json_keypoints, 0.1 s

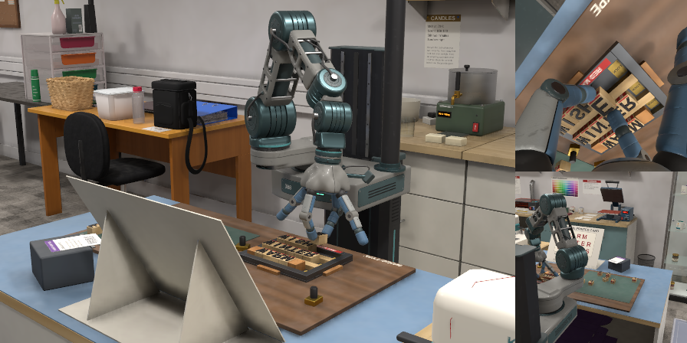R 406 276 74, 13 -1 -99, 99 -1 13, 29, tips 0 -23 158, 116 0 145, 0 25 157, -119 0 143. Base. Camera 1594 1189 585, -71 -66 -24, -68 73 -1
{"arm": {"points": [390.5, 277.1, 193.4, 382.1, 275.8, 71.2, 430.3, 275.4, 77.6], "thumb": [0.0, -22.7, 157.6], "index": [116.1, 0.0, 144.8], "middle": [0.0, 25.0, 157.5], "ring": [-119.0, 0.0, 142.7]}, "base": [0.0, 0.0, 0.000]}

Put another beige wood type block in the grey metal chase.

{"arm": {"points": [390.5, 276.3, 193.0, 389.4, 275.4, 71.8, 422.8, 275.1, 76.2], "thumb": [0.0, -20.1, 156.7], "index": [116.5, 0.0, 144.3], "middle": [0.0, 20.9, 156.5], "ring": [-119.5, 0.0, 142.7]}}
